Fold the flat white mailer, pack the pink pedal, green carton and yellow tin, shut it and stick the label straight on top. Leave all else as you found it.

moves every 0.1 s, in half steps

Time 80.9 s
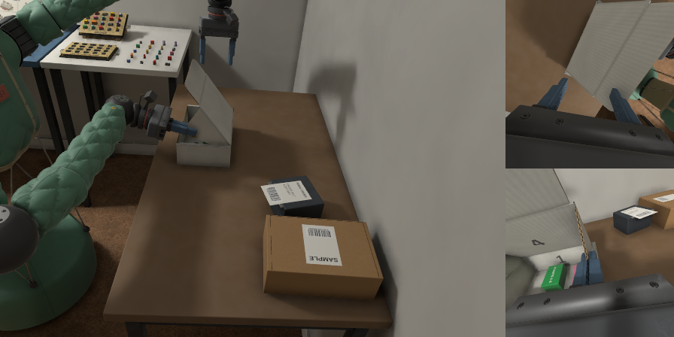C537 R475648486597524501501499400002e403629361 L485614529494599488403491478076e412568636

L506508396518544525500e572516347
L503506429512532517500e551518385
L498502472505512506500
L497496503
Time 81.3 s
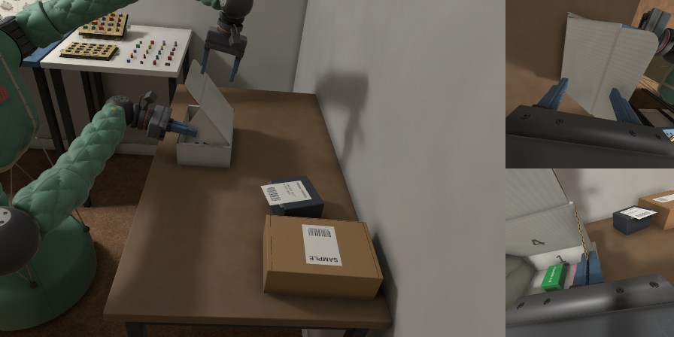C537 R475648485597523500501499400002e403629362 L486616513479598500402479499076e421569615

hold
hold
hold
hold
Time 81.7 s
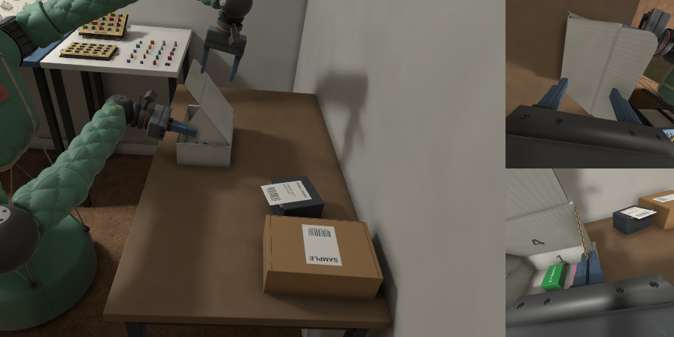C537 R475648485597524500500499400002e403629362 L486616513479598500402479499076e422569615

L499498503
L499498503
hold
hold
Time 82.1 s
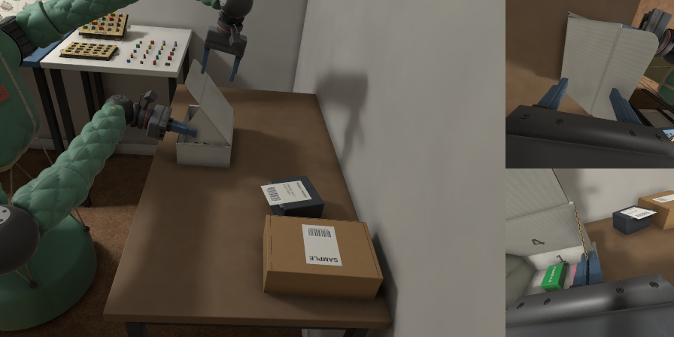C537 R475648485597524500500499400002e403629362 L487616513479598500402479499076e422570615

L477516502500504500500
L455534503500506500500
L449544503e503522521
L455546503498502501500e505520515
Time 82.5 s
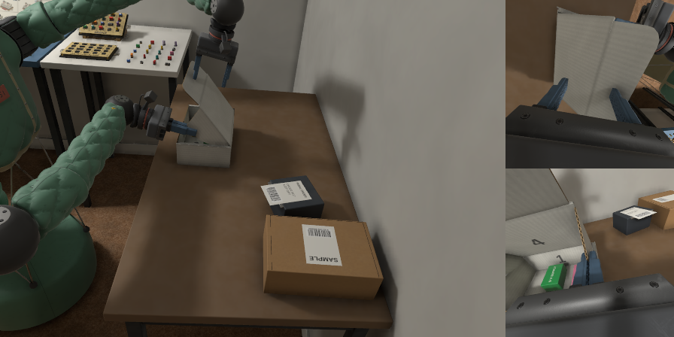C537 R475648485597523500500499400002e403629362 L480622513479598500402479501075e421571619

L468554501501502506500e512532503
L482556504500500511491e518540496
L495544502500500500500
L503530503498500481488
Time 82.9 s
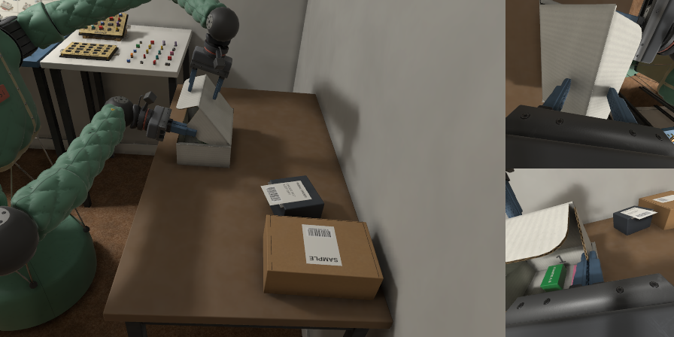C537 R475648485597523501501499400002e403629361 L476632513476597500403476502066e422575621

L505518502499500470500
L508514503500500465489
L510510502499500463500e490488511
R498494501500500500518 L512510501499500463490e488486512
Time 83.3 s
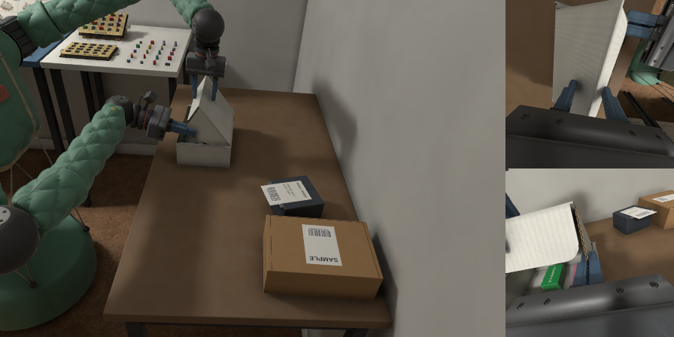C537 R475648485597524500500499400002e403629362 L478635513499600500400499502046e419572625

R496496502 L516508502498500461486e490488511
R495496502 L513506501500502465500e494492507
R490498502 L508502503499502478497e499498503
R486500502 L503502503499500494509
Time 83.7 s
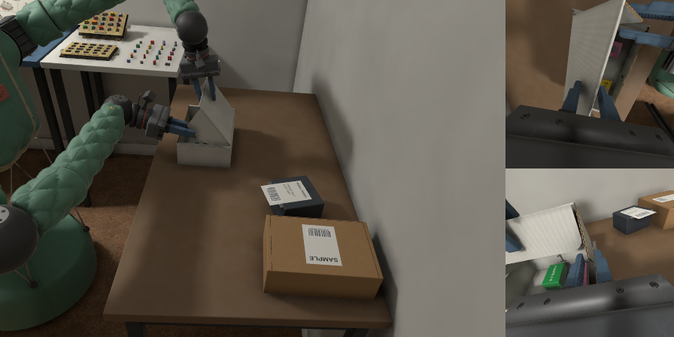C537 R474648485597523500500499400020e403629361 L480636513522598500402522502031e416568628

R470504502 L495502502501500506500
R458504495 L487504501501500513515
R463492457e456500461 L477516504499500498500
R482476416500500500503e417486428 L470526502499500478500
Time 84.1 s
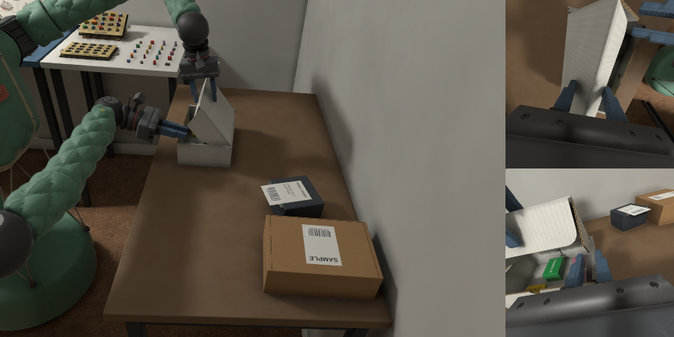C537 R468648482597524500500499400020e399630358 L478638513519598500402519502047e416568628

R509456397e401472417 L466534502499500470500
R536448400493496499500e405474429 L469536503500500467503e493504508
R557452413475488498500e416474444 L477532504499500468500e497496503
R562470419454480496500e425476455 L482534504499500468500
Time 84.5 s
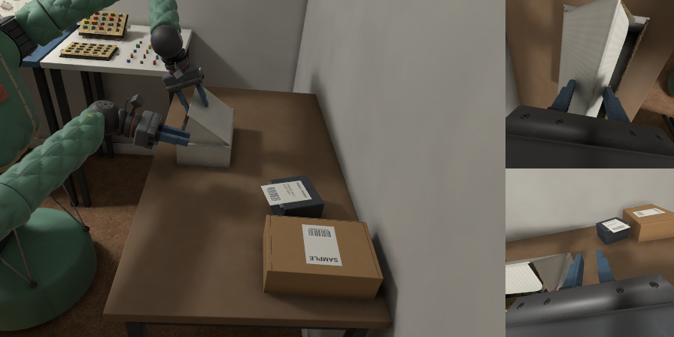C537 R472640463597523502503495400023e378623342 L473644513539592500408539502050e413566632

R561492431437472496500e434484461 L484540503499500468500
R556502440429468493500e446484472 L486536504499500474506
R552508446427468493500e457486478 L486522502499500498500
R552508444425466494500e465484485 L486510504502500523506
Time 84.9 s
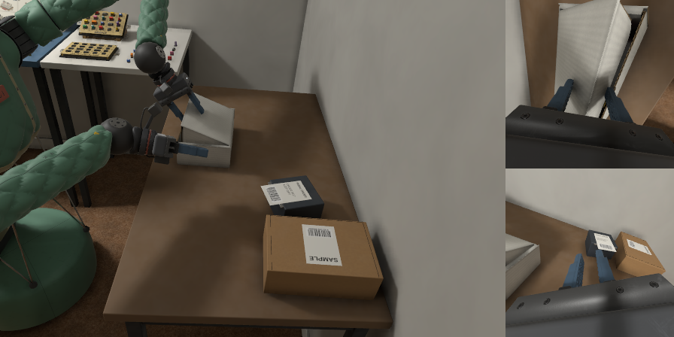C537 R485639448597522511521451416023e365619335 L469652513556583499418556502058e413567632

R551508447425466494500e473480488 L486502502500500535500
R550512445425466494500e482474495 L484506503500500539508
R549510447429468493500e490472498 L482510504500500539500
R552512450430468494500 L482514504500500539508
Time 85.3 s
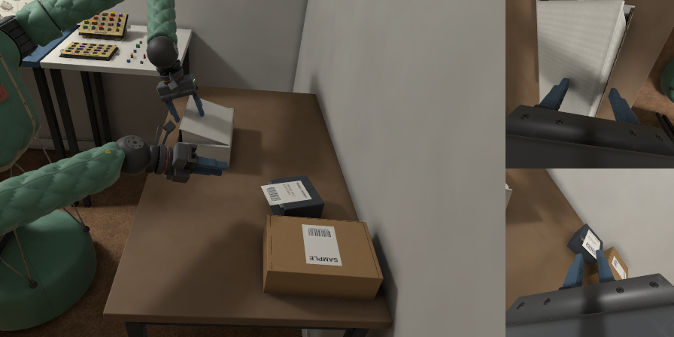C537 R498642435593527523534412468023e359614332 L466653514531595499405531502072e415570632

R557524461437472496500 L481528502502500539500
R566534471447478495500 L486536502501500537500
R575550491466486498500 L490526502500500524500
R571556512487494499500 L497504503500500509489
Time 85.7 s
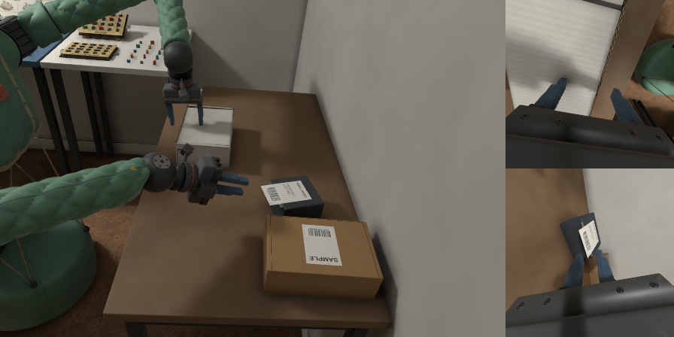C537 R513651428590534527533406508023e366608336 L464659514508600500400508502081e419577631

R544538515 L507474510500500504500e501498493
R514512507e529504516 L522448521501500506466e497490497
L543444531501500506500e498498501
L561458543501500508475
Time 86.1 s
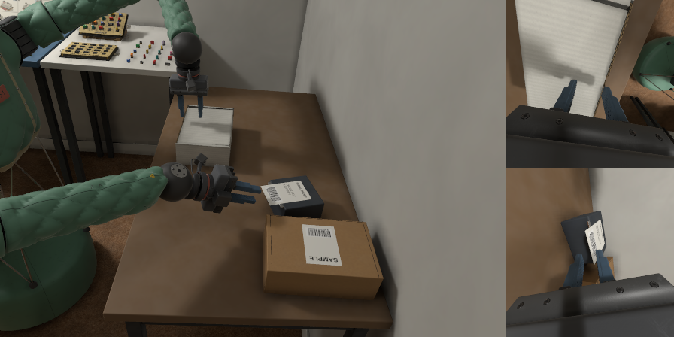C537 R519656430590534527533406510023e372609339 L469651517505600500400505502046e417575632

L572470549500498509500
L571474547500498509475
L569474546500500509500e512514488
L561472543501500508500
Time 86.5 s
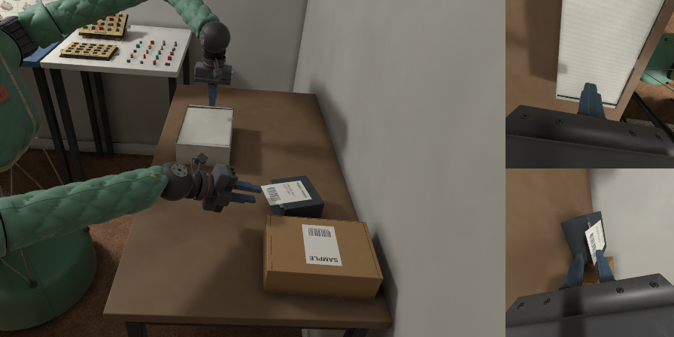C537 R519656430590535527533406509023e372609339 L483647526498600500400498502000e418578634

L536478527502500504500
L512492512
hold
hold
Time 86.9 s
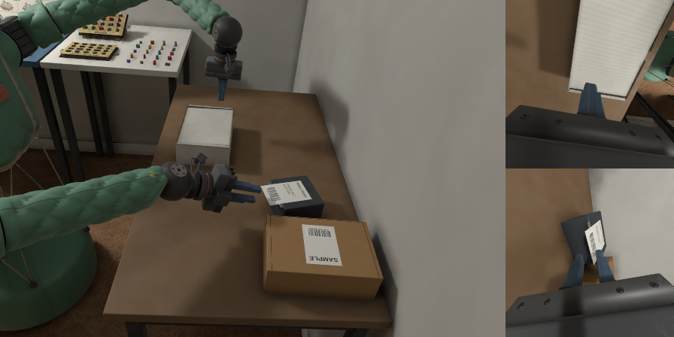C537 R519656430590534527533406509023e372609339 L489644531495600500400495502000e418578634

hold
hold
hold
L497496503
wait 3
R499494503
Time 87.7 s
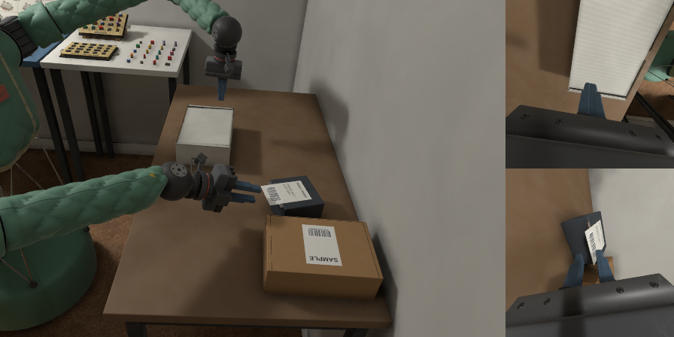C537 R519656430590534527533406509023e372609339 L489643531495600500400495502000e418578634

R503490503
R517492508
R527498512498500501497
R527500512
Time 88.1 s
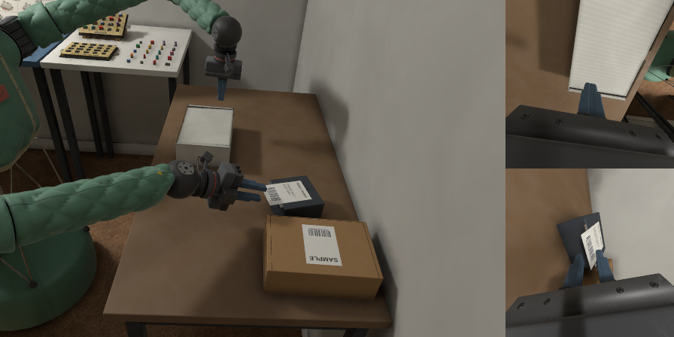C537 R523656432590535527533406510022e375608341 L489643531495600500400495502000e418578634

R518498505499500498500
R506496504
hold
hold
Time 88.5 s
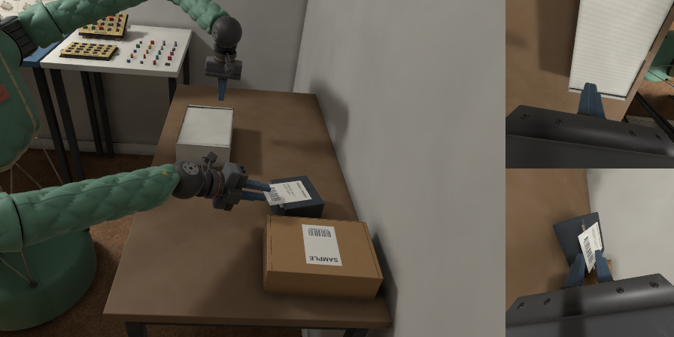C537 R525656432590534527533406510020e377609342 L489643531495600501400495502000e418578634

R496498502500500500480
hold
hold
hold
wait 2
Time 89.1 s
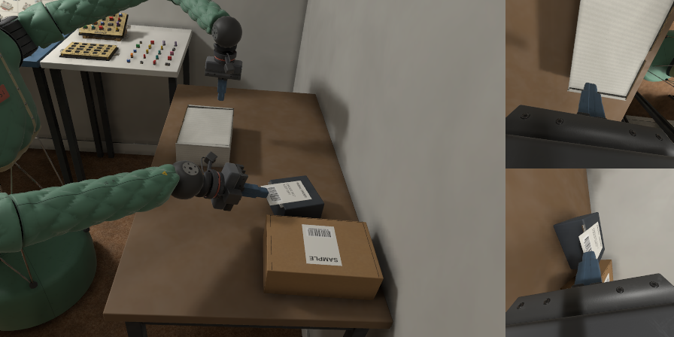C537 R525656432590534527533406510000e377609342 L489643531495600500400495502000e418578634

R502470504
R503442503
R496420502
R484414507e498446510
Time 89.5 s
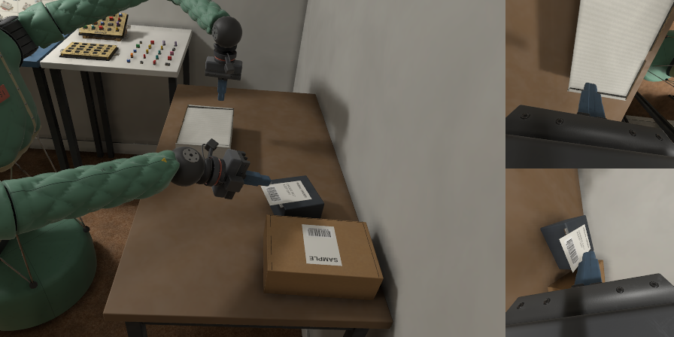C537 R525644432590534527533406510000e376603342 L489644531495600500400495502000e418578634

R466428537499504503500e503452512
R449452573498508505500e519470518
R439478598499510507500e536482527
R435492610499512507500e549482537
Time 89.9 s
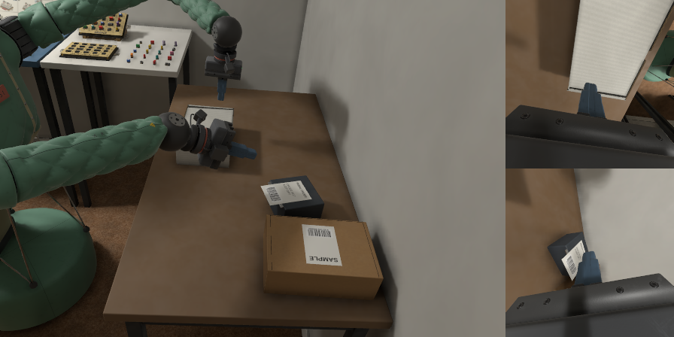C537 R514636448590538522537407508000e377595345 L489643531495600500400495502000e418578634

R432500616499512507500e561480547
R433500615499512507500e566476554
R433500614499512507500e570472563
R433500614498512505500e574470572
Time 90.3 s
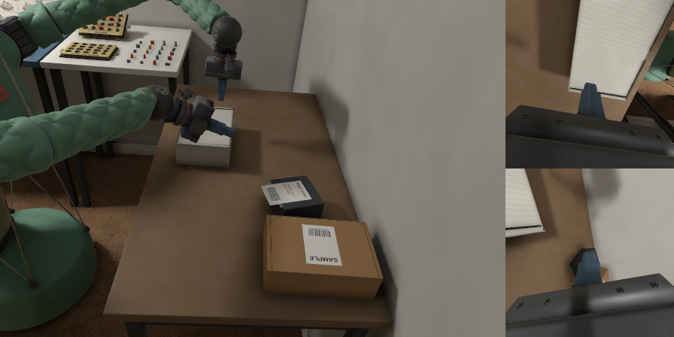C537 R500636472590543513542409506000e388589355 L489644531495600500400495502000e418578634

R432500616499512507500e578468581
R433500615499512507500e579468589
R434500613499512507500e579468598
R431502614499512507500e578468610
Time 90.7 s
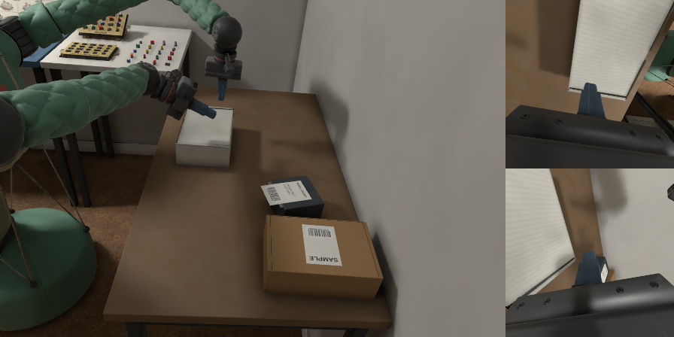C537 R486637496588547504547412502000e404581373 L489643531495600500400495502000e418578633

R433500614499512507500e574470616
R437500605501512506500e567476615
R460498566
hold
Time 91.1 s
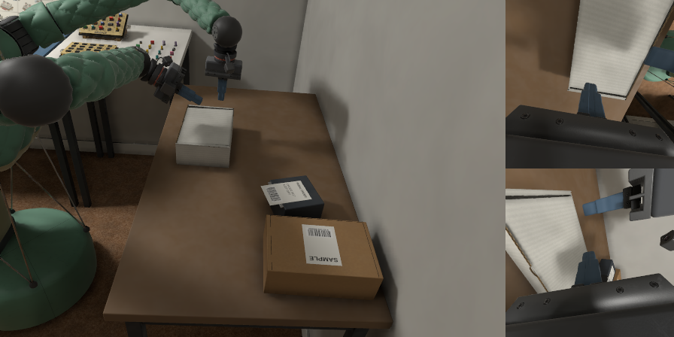C537 R475638514587550499550413499000e415575394 L489644531495600500400495502000e418578633

R497498499
R501496497500500500500
R503496492500500500510
R521498453499494498507
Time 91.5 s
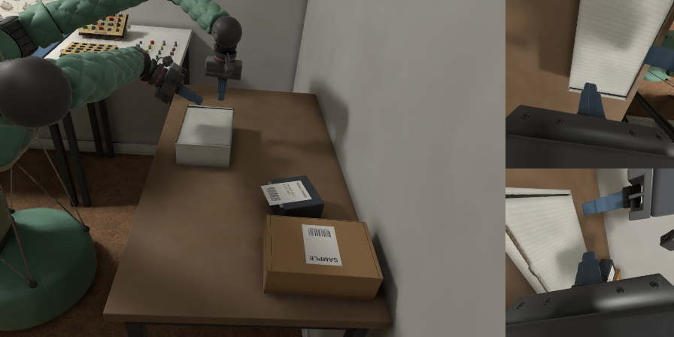C537 R476638513586550499550413499000e416575394 L489643531495600500400495502000e418578633

R543500411499490494508e453536405
R553500384501488493500e437542388
R555498383501488493500e434548392
R554498386501488493504e432548401
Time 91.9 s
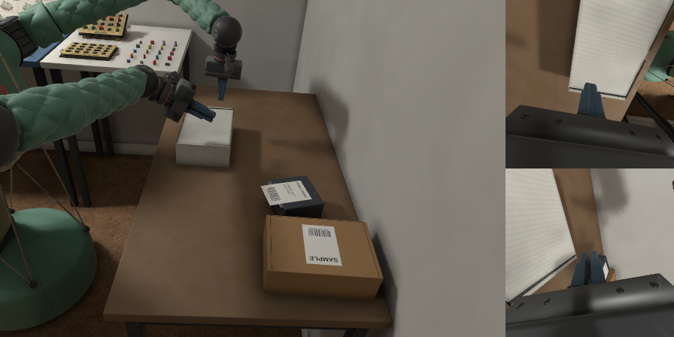C537 R488638488589546507546411503010e403582371 L489643531495600500400495502000e418578634

R554500390501488493508e432546412
R553498389501488493500e431546419
R553498389501488493503e437546432
R553500389501488493500e437542438
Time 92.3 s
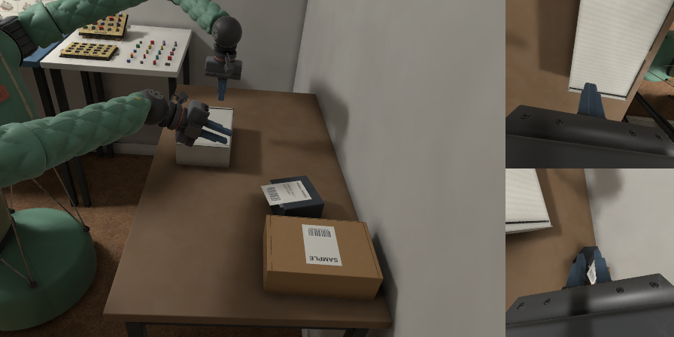C537 R500639464590541515541409506017e386591352 L489643531495600500400495502000e418578634

R553498389501488493504e446538452
R555498388501488493500e451536459
R552500391501488493503e460526470
R551516398499490494500
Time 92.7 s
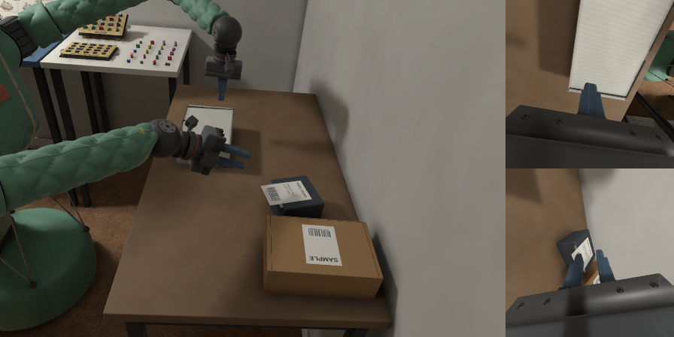C537 R511640443590537523536407508024e373598342 L489643531495600500400495502000e418578634

R548536411499490494500
R534568448500494496500
R518584481
R505558502
